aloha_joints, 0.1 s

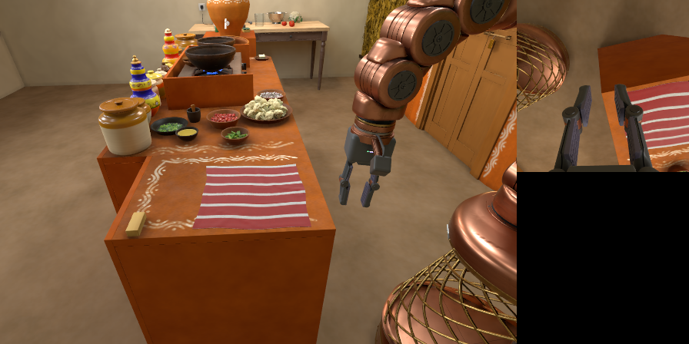R joints -50 8 -5 18 10 26 107, 339 445 963, 2 7 -100, 81 58 6, 30. Torso joints 457. Camera 167 902 1321, 57 -61 -55, -74 -67 -2
[-0.877, 0.139, -0.082, 0.319, 0.175, 0.459, 1.866, 0.31, 0.457]

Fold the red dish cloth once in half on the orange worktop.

[-0.833, 0.139, -0.085, 0.329, 0.192, 0.437, 1.971, 0.31, 0.457]
